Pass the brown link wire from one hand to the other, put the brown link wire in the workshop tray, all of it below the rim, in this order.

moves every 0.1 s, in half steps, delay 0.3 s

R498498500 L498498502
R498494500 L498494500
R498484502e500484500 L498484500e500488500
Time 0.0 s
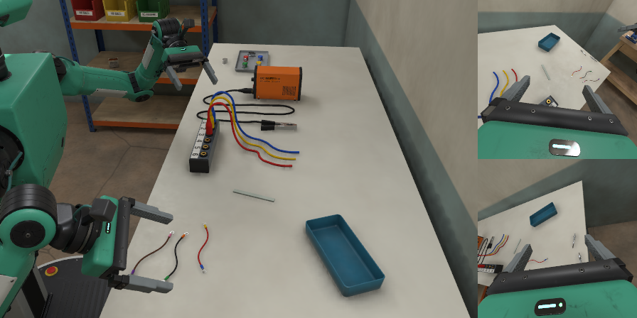C534 R468626370577558526509530405110e371665331 L466626531547548426420488442110e400668620

R496470502e500470500 L496472500e498474500
R496458502e500458500 L496458502e500462500
R496448500e502450496 L496450502e504454500
R498444500e504446496 L498446502e506452499
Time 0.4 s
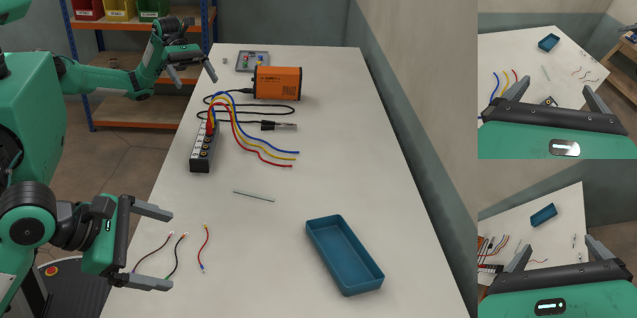C534 R468623370577558526509530405110e371664331 L466624531547548426420488442110e400667620

R498452502e502452498 L498452500e504456498
R498454502e502456500 L498454500e502458498
R498454502e500456500 L498456500e500458500
R496456500e500458500 L498458502e498458500
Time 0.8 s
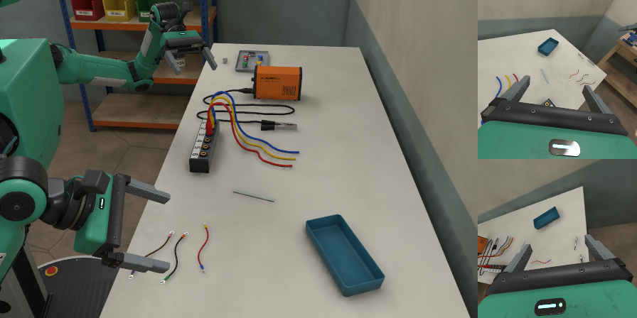C534 R468613370577558526509530405110e371654331 L466614531547549426420488442110e401657620

R496456500e500456500 L496456502e500458500
R498454502e500454498 L496454502e502458500
R498458502e500458500 L498458500e500460498
R498456502e500456500 L498456500e500458498
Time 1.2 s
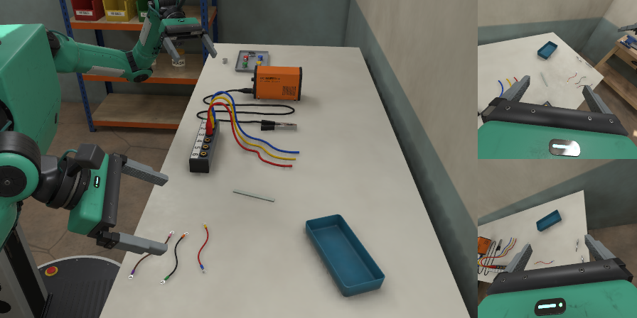C534 R468604370577558526509530405110e372644331 L466605531547549426420488442110e401648620

R496456500e498456500 L498456500e498458500
R496464500e496462502 L496464502e494464501
R496478502e496476502 L496478502e494476501
R498488502e500488500
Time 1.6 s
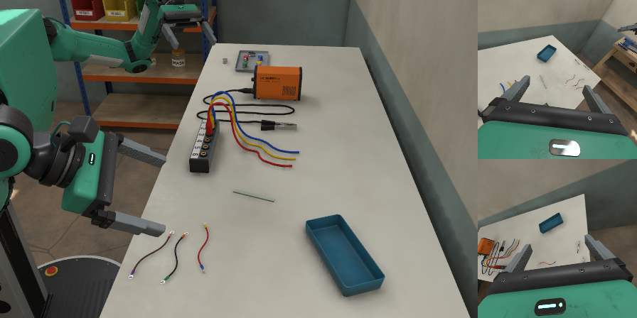C534 R468594370577558526509530405110e372635331 L466595531547548426420488442110e401638620

hold
hold
hold
hold
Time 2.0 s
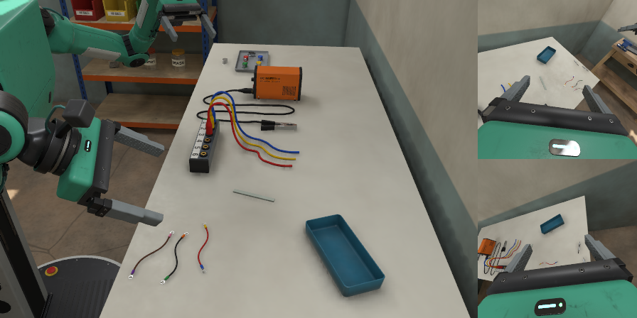C534 R468591370577558526509530405110e371630331 L466591531547549426420488442110e400633620

R495504511496496498500 L492510483502506498500
R495512523494490499496 L490526463504514498495
R494522533490484499500 L485544439508520497500
R491528541486478498494 L483556423510526497493
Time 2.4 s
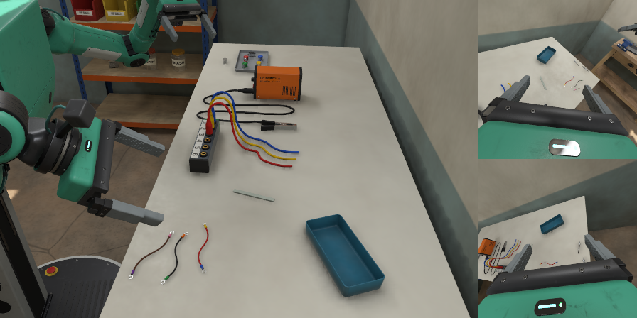C534 R468591371577558526510529405110e371630331 L466592531546549426420488442110e400633620

R489530546485476496500 L478560416510530497500
R491530545485476496493 L478560418510530497493
R491530545486476498500 L478560418512530497500
R489530546486476498493 L478560420512528497492
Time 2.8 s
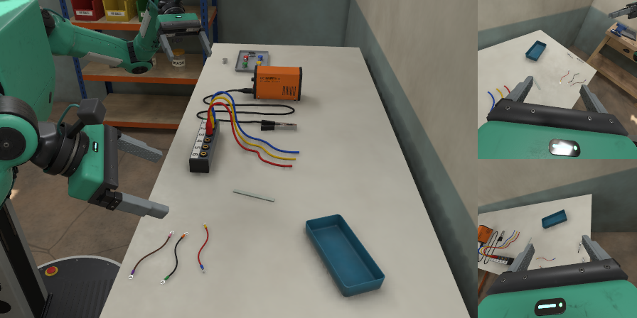C534 R467596378574559531523521405099e370632332 L463602517535552422411493455098e404637615

R489530546486476498500 L476562420512530497500
R491532545486476498494 L476562420510530497493
R491532543486476498500 L479562422510528497500e527524438
R491532543483476496493 L479562422510528497492
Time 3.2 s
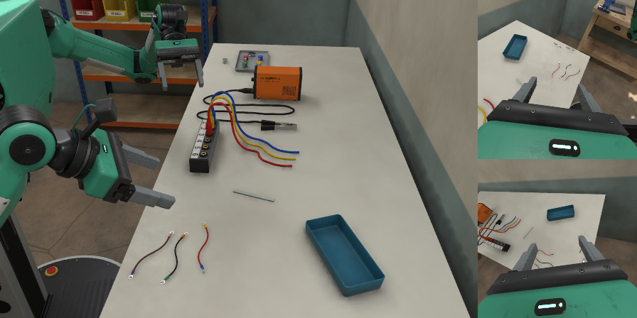C534 R465604387570561537539510409085e369634333 L459615499519558421403498476083e410642605

R491534541483476496500 L479562422510530497500
R491534543486476498493 L477562424512530497493
R491536543486476498500 L477564426512530497500
R493536539486478498494e501480492 L479564426510528497493
